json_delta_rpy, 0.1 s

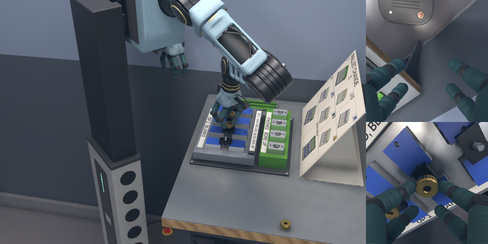R 253 -144 52, -2 14 -99, -99 -10 0, 23, tips 18 -19 132, 19 20 132, -19 18 131, -19 -19 131. L 242 182 104, 0 0 -100, -7 100 0, 52, tips 19 34 131, 19 -34 131, -19 -34 131, -19 34 131. Base. Camera -548 -1219 922, 42 72 -55, 85 -52 -3

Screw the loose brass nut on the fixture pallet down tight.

{"right": {"position": {"x": 2.8, "y": -1.1, "z": -0.1}, "rotation": {"roll": 0.0, "pitch": 0.0, "yaw": -10.9}, "grip": 0.08, "thumb": {"thumb_x": -0.1, "thumb_y": 5.1, "thumb_z": -1.6}, "index": {"index_x": 0.0, "index_y": -6.2, "index_z": -0.7}, "middle": {"middle_x": 0.0, "middle_y": -1.8, "middle_z": -1.0}, "ring": {"ring_x": 0.0, "ring_y": 0.3, "ring_z": -1.0}}}
